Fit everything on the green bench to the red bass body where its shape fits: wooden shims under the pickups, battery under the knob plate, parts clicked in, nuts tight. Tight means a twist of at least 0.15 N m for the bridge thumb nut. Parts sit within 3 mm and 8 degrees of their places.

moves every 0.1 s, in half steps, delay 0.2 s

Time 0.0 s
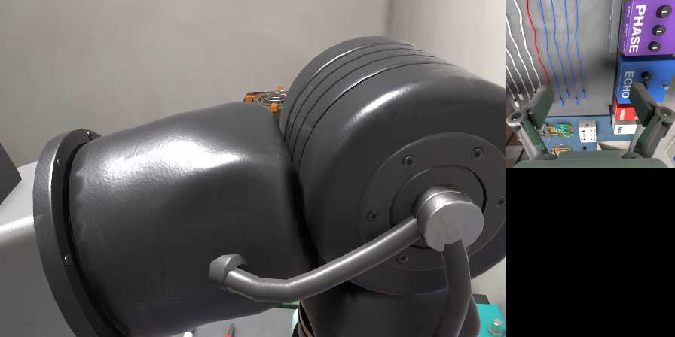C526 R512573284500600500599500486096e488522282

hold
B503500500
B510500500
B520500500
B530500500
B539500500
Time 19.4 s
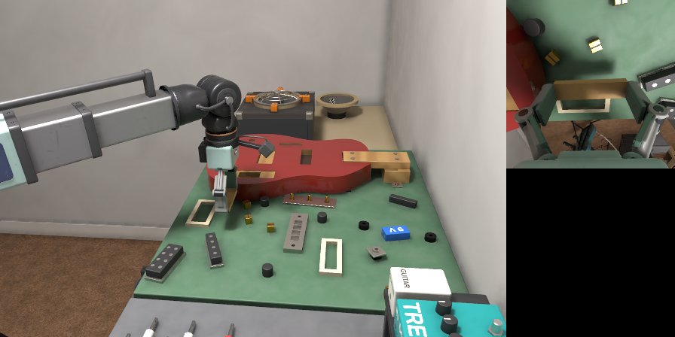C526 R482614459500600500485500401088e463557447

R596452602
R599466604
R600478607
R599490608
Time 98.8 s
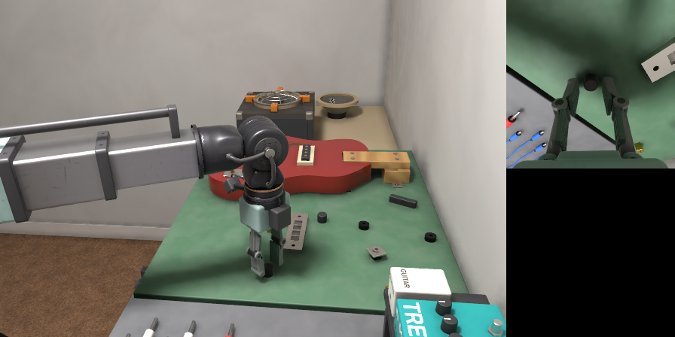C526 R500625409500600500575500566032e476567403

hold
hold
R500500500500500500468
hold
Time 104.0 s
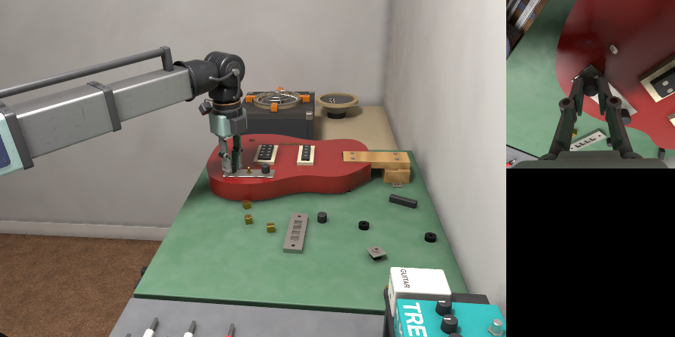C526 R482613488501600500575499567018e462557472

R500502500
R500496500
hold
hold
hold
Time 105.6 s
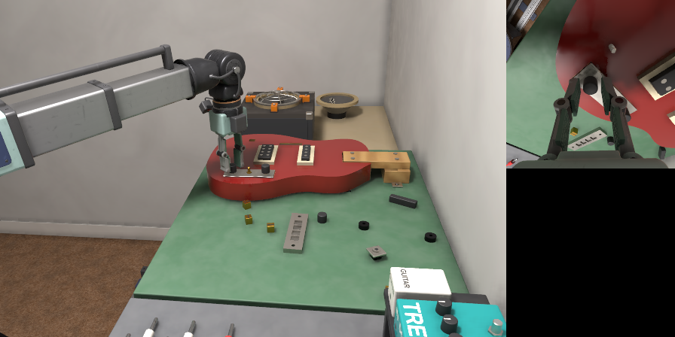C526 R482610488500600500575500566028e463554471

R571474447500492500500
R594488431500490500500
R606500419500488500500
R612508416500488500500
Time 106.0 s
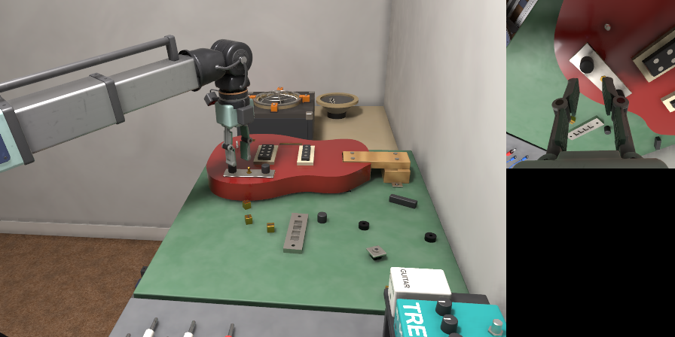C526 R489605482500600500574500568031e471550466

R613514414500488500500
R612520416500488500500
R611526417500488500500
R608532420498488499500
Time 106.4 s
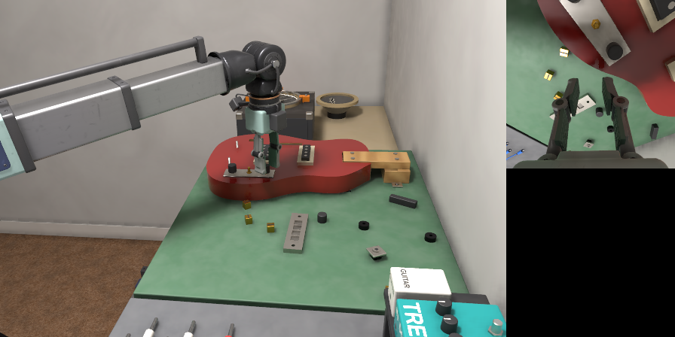C526 R507606469500600500569500573031e488552454

R602538424498488499500
R583542435
R562546452500494500500
R536542470
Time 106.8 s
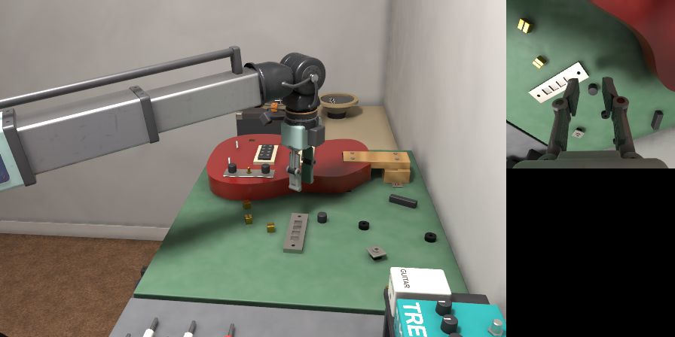C526 R524611456500600500564500577031e503557444

R518536486
R507526494
R503518499
hold
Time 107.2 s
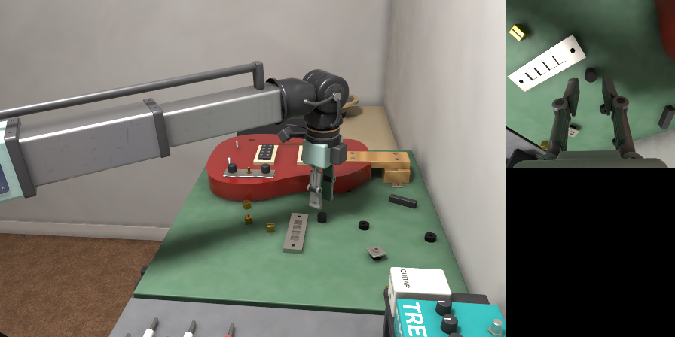C526 R530618451499600500562500578031e507562441

hold
hold
hold
R499508502
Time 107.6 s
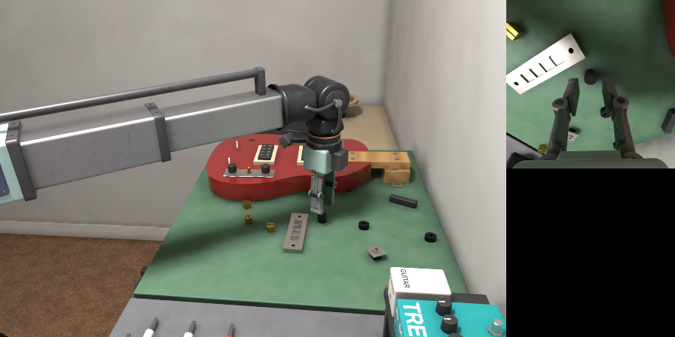C526 R530620451500600500563500578031e508563441

R500516500
R500524500
R500528500
R500526500
R500524500
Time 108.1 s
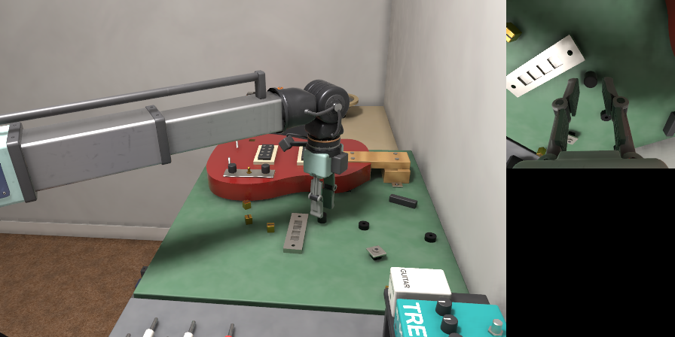C526 R530623451500600500563500578031e508566441

R500518500
R500512500
hold
hold
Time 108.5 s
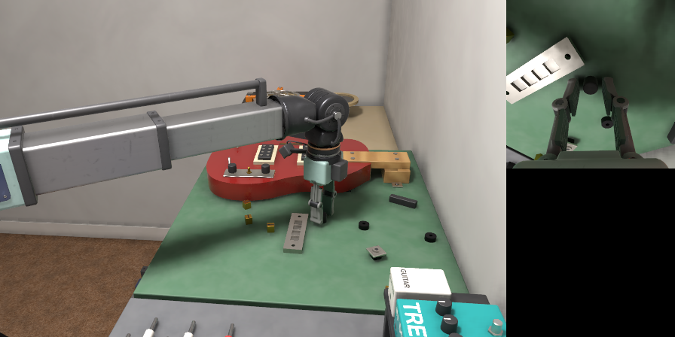C526 R530626451500600500563500578031e508569441

R500500500500500500469
hold
hold
hold
hold
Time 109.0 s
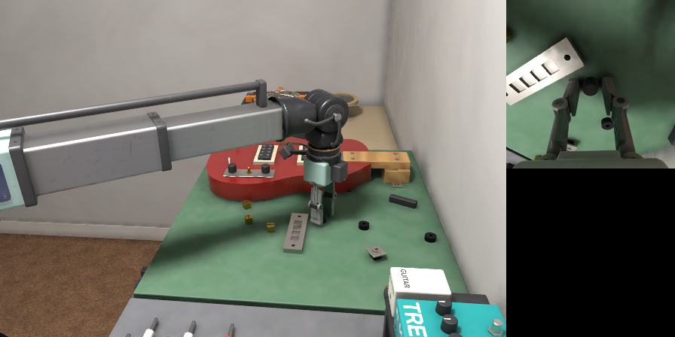C526 R530626451500600500563500578022e508569441

hold
R500494500
R500482500
R493458506
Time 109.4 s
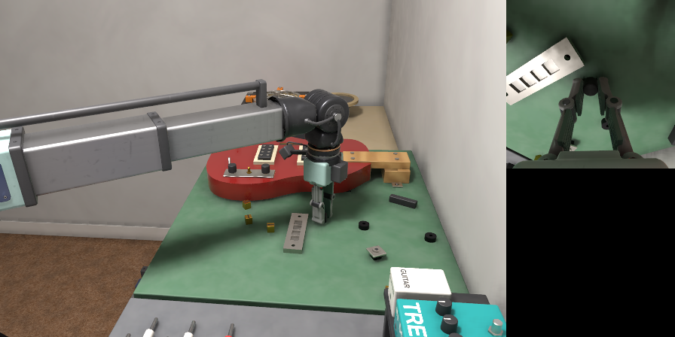C526 R530626451500600500563500578018e508569441

R482432516500502500500
R462416533500506500500
R441410554500510500500
R421418569500512500500
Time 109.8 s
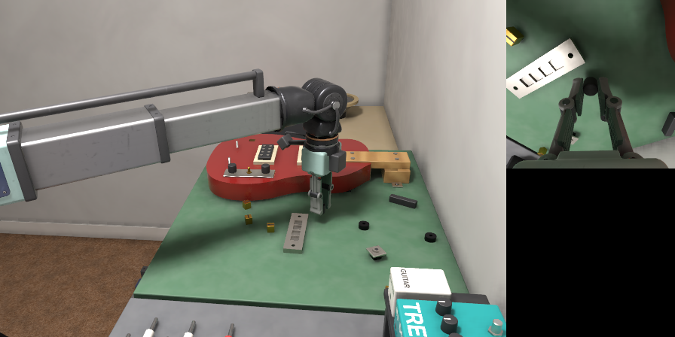C526 R528617453500600500563500577018e505561443

R408430583500512500500
R399446588500512500500
R396458595500514500500
R394470594500514500500
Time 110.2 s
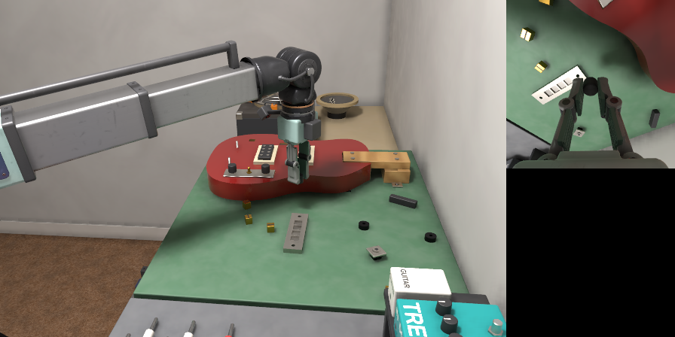C526 R515605465500600500568500573018e493551453

R396482595500514500500
R406494584500510500500
R423510570500508500500
R447522548
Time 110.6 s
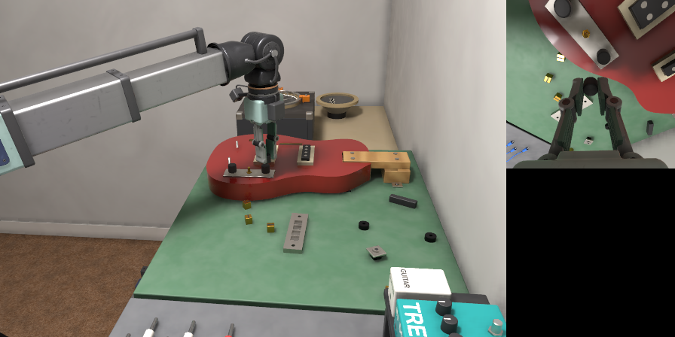C526 R498602480501600500573500568018e478547466

R469528528
R485528513
R496522505
R499514502
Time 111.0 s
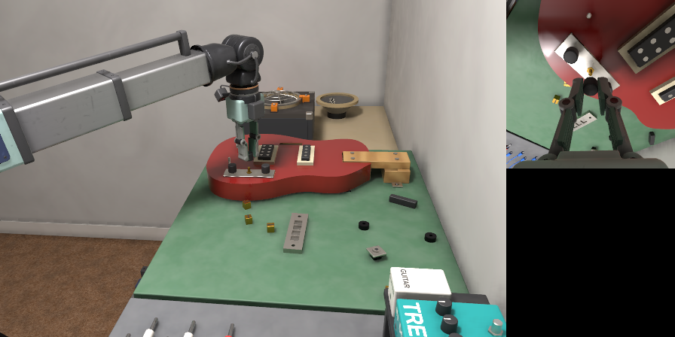C526 R491605486501600500575500566018e471550471

hold
R500502500
hold
hold
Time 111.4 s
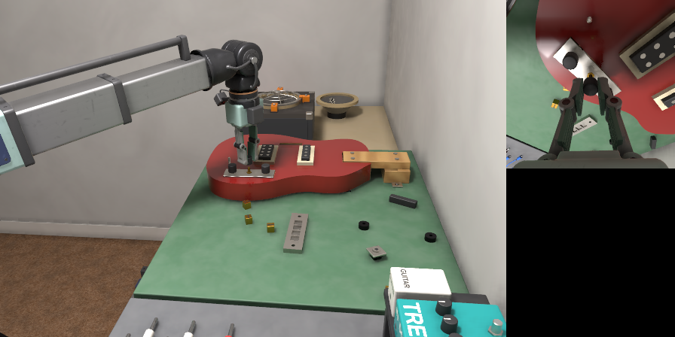C526 R491607487500600500575500566018e471552471

R501506498
R501512498502500501500
R501518498
R501520498
R500522500
R500524500
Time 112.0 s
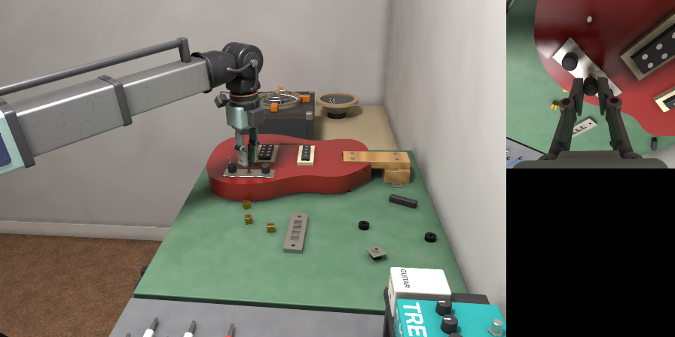C526 R491609486500600500575500566018e472554471

R500526500
R500524500
R500524500
R500528500
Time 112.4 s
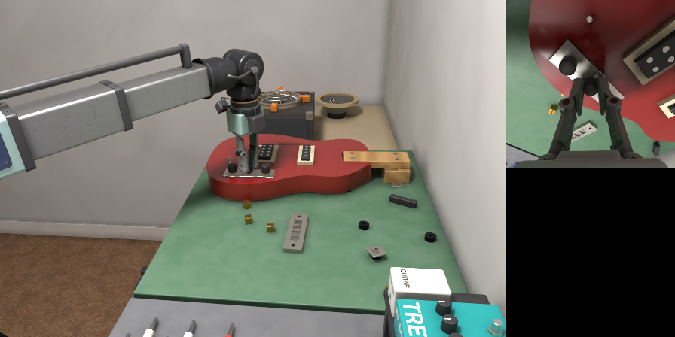C526 R491612486500600501575499566018e472557471

R500530500
hold
hold
hold
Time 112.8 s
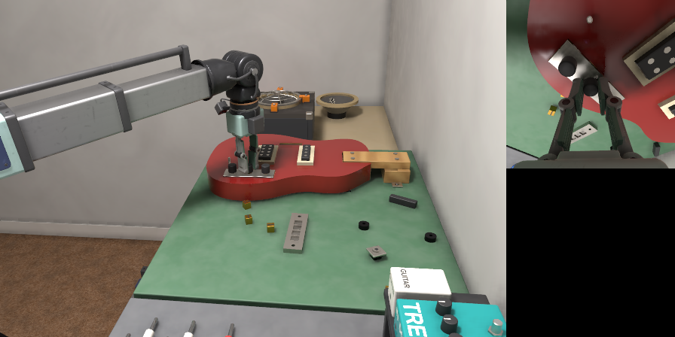C526 R491613486501600501575499567019e472557471

R500516500
R500508500
R500502500
R500498500
R500496500
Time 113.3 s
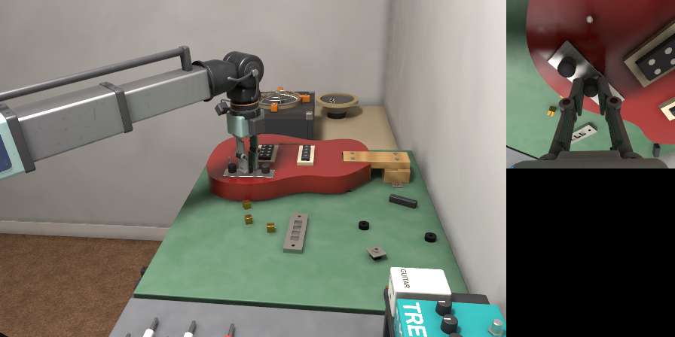C526 R491613486500600501574499567018e472557471

hold
hold
R500498500
R500500500499502502510
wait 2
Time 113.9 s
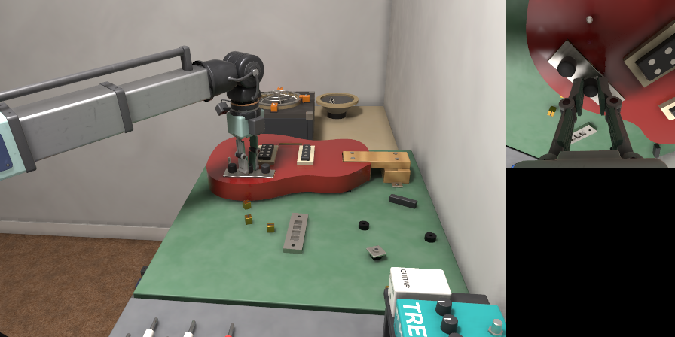C526 R491613486500600501575500567018e472557471

hold
R500498500
R500488500
R501476498
R510466489
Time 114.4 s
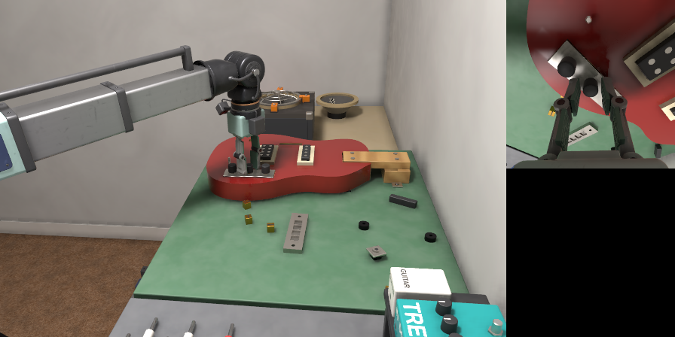C526 R491613486499600500575500566028e472557471

R521460474500502500511
R543464450500506500500
R566472425500512500500
R584482405500516500500
